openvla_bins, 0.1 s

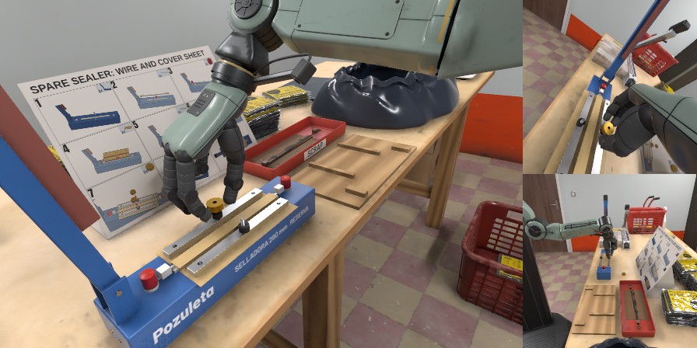R -68 39 469, 9 87 49, -80 35 -48, 28, tips 19 33 148, 31 80 150, 8 79 150, -13 48 79. Base. Camera 352, -9 -87 -48

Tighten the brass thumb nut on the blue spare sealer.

128 128 128 125 105 116 61 128 128 128 128 128 128 128 128 128 128 128 128 128 128 128
